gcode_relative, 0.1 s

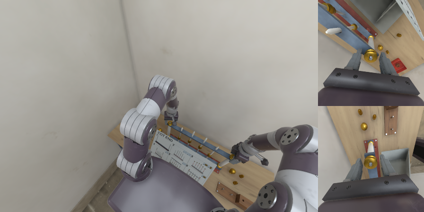R 432 -229 248, 0 1 -100, -100 -2 0, 52. L 435 219 250, 0 0 -100, -51 86 0, 52. Base. Camera 8 42 973, 55 36 -76, 55 -84 0

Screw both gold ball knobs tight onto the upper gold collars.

T1 G91 G1 X0.1 Y-0.4 Z8.0 A0.0 B0.0 C0.0 S58.4
T2 G91 G1 X0.3 Y-0.7 Z12.1 A0.0 B0.0 C0.0 S58.2
